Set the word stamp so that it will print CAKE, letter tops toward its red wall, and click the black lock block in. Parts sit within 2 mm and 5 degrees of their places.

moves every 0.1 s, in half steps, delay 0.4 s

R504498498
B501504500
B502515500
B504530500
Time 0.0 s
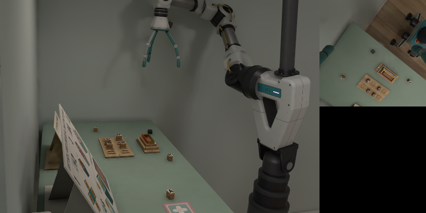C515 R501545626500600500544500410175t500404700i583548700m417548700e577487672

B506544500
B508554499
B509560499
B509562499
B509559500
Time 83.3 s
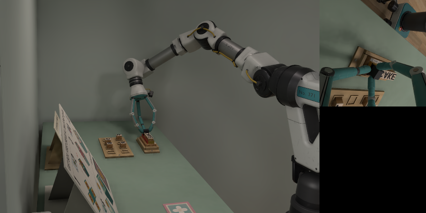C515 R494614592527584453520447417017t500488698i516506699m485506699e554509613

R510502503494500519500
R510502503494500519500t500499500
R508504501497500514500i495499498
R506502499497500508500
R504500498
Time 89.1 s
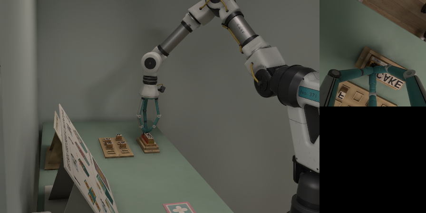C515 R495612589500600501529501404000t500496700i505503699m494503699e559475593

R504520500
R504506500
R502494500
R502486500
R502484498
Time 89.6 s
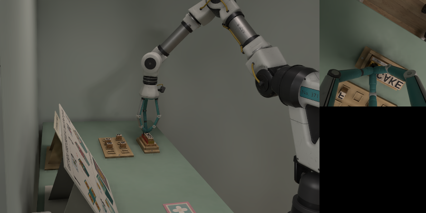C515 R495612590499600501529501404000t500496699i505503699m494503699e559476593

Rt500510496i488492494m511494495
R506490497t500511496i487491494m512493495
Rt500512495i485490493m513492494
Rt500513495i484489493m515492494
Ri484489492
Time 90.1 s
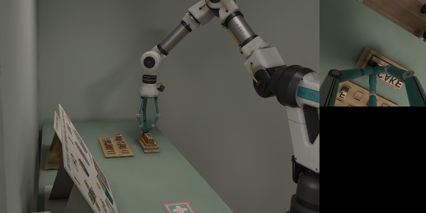C515 R495611590500600500529500404000t500496700i504504700m494503699e560475593

Rt500504497i492494495m507496496
Rt500487499i508504498m492504499
Rt500477500i519510500m482510501
Rt500478501i519511501m482511502
Rm489507501
Rt500498500i504502500m497502500
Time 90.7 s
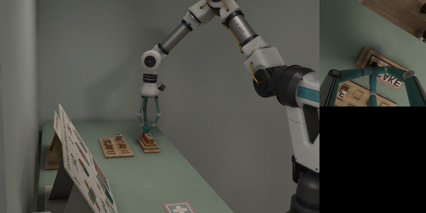C515 R495610590500600500529500404000t500496699i504504700m495503699e561474592

hold
hold
R502506502
R502516504
R502522504
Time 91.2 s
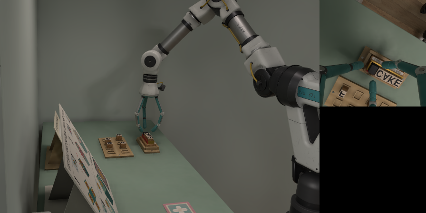C515 R495610590500600500529500404043t500472699i524514700m476514700e561474592

R502520500
R502512498
R502504498
hold
hold
hold
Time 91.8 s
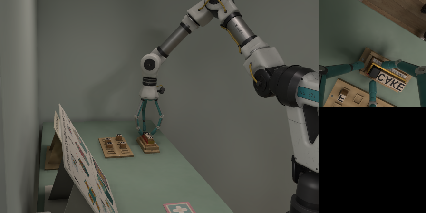C515 R495614590500600500529500404042t500473699i524514700m476514700e559476593

hold
R502496498t500505500i495497500m505497500
Rt500511500i490494500m510494500
Rt500511500i490494500m510494500
Rt500504499i495497498m506497498
Rt500504498i492495497m510495496
Rt500504498i491495497m510495496
Rt500506499i489495497m511495497
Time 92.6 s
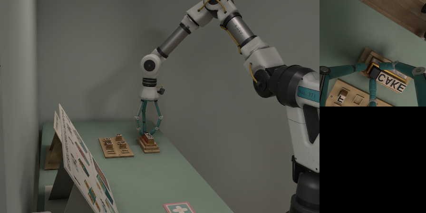C515 R495614590500600500529500404026t500481699i517510700m483510700e559476593

Rt500504499
R502494500
R502490500
R502482500
R502474498
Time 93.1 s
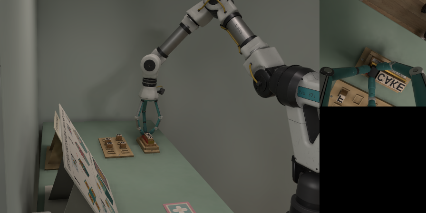C515 R495614590500600500529500404017t500488698i515506699m485506699e559476593

R504466498
R504464498
R504472498i489497497
hold
hold
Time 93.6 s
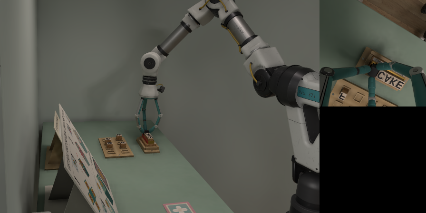C515 R495612590500600500529500404017t500488697i515506699m485506699e560475593

Rm511497497
hold
R502496498498498500500
R505486488494486501500
R507474475489472505500
R513470453481448510500
R519472436473428513500m512497496
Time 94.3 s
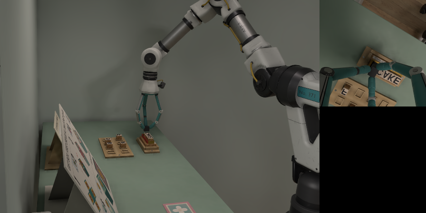C515 R495608590500600500529500404017t500488697i515506699m485506699e562473592

R520482422466408523500
R521490416463394530500
R521498414462388540500
R521502416463388548500
R520508420464392557500
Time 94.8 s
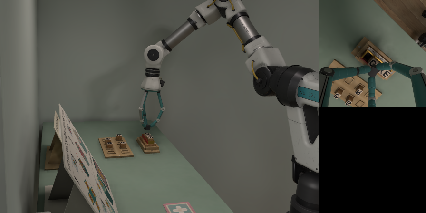C515 R496604583497599490553493415017t500488697i515506699m485506699e570476600

R518510421465396565500
R518516421469400571500
R518520421470404579500
R520528422473410586500i488498497
R520534424473418588500
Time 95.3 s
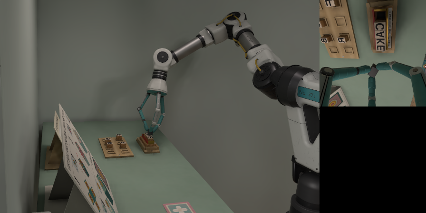C515 R500603564490590458598502481017t500488697i515506699m485506699e585499621

R518540425477428586500
R515548433480440582500
R514556445482452575500t500501500
R512560461486462563500
R508556477489474545500
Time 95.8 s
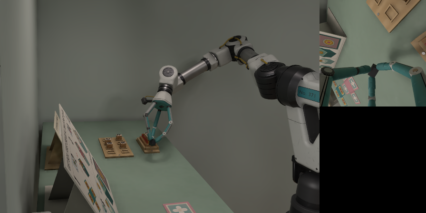C515 R503607545484569429572557539017t500489697i515507699m485506699e592523630

R505546488495486530500
R504528496
R504512498499498506500i489497496
hold
Rm512498496
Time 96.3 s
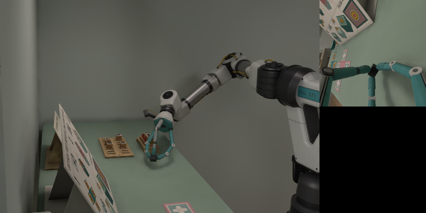C515 R505617533481549415517587546017t500488698i515507699m485506699e591541632

hold
hold
R502500498
R502502498
hold
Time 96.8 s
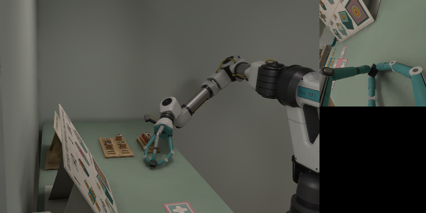C515 R505621533480547414511588545017t500488698i515506699m485506699e591544631

R502502500
hold
hold
R504500498
hold
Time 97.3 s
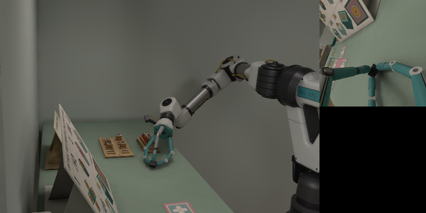C515 R505622533480547414511588546017t500488698i515506699m485506699e590544631

hold
hold
Ri491498498m509498498
R502498500t500501500i497499499m503499499
Rt500499500i501500500m499500500
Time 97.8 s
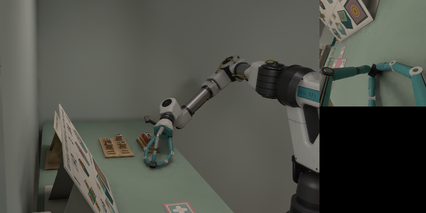C515 R505623533481547414511588546017t500488698i515506699m485506699e590544631

R502496498t500498500i501501500m499501500
R502494498t500497500i501501500m499501500
R502490498t500497500i502501500m498501500
R502482498502502496500t500493501i504503500m496503500
R502470498507506489500t500490501i506505500m494505500
R502466496517518468500t500491501m495505500
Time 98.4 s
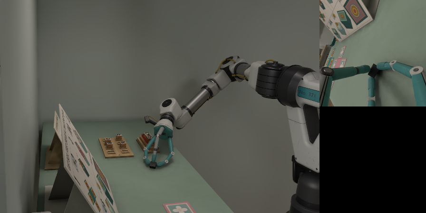C515 R505623533480547414511588546020t500487698i517507699m483507699e590544631

R503468494527530449500t500494501i503503500
R501476490533542437500i501502500
R499480490535548437500e451424485
R501482488534550439500e444438480
R499480490536554443500e440452478
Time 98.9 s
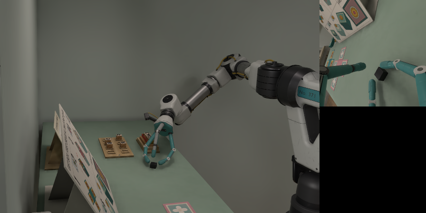C515 R505619533481551416518586548038t500476699i523512699m477512699e590541631

R501482488538556446500
R499484488539560450500
R499486488541564454500
R497486488542568458500
R497486486548576463500
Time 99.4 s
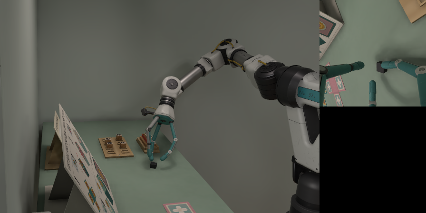C515 R506617533485578439568553551041t500473700i524514699m476513699e580524628

R495486485554584467500
R494488483559594472500e363664422
R494488481564600480500e355664389
R496490479565596489500e362628371
R500490480559580496500e389574384
